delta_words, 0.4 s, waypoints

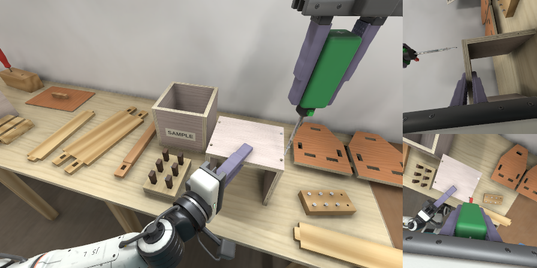R 181 169 274, 0 100 1, 100 0 -1, 42. L 103 342 302, 65 0 76, 0 100 0, 12. Base. Head 0 43. Camera 498, 0 68 73, 100 0 0

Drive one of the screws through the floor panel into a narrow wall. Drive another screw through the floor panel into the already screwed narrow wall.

R left 1 down 8 away 2 tipaway 0 close 10 L down 12 away 1 tipnear 1 close 12 B500500500 E501500
